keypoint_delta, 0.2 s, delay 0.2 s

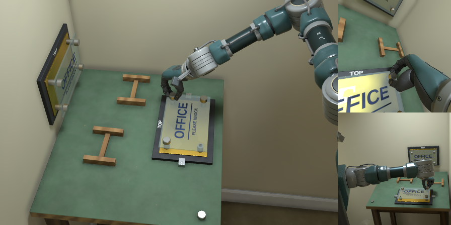R 23 1009 1024, 0 100 -1, -73 0 68, 17, tips 15 29 124, 23 60 125, 6 61 126, -10 41 57, -22 41 52. Base. Camera 1919, 1 73 68, 100 -1 0

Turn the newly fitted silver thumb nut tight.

R500499500471500504531500497t500514496i499492497m499490495r500502499l500501499 B500500500
